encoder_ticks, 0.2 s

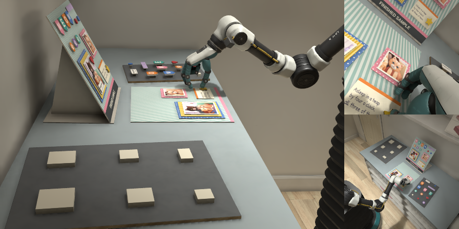R joints 27 26 102 18 -86 14, 551 -379 27, 0 0 -100, 98 -19 0, 26, tips 16 26 124, 24 67 126, 6 67 125, -10 41 66, -22 39 59. Torso joints 273. Base. Camera 1007 960 506, -25 -89 -39, -97 25 4
2359,2339,3204,2256,1064,2209,26,16,26,124,24,67,126,6,67,125,-10,41,66,-22,39,59,273,0,0,2048

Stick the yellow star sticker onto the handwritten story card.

2362,2374,3220,2288,1052,2221,38,15,19,124,24,73,125,6,73,125,-10,41,66,-21,39,58,273,0,0,2048
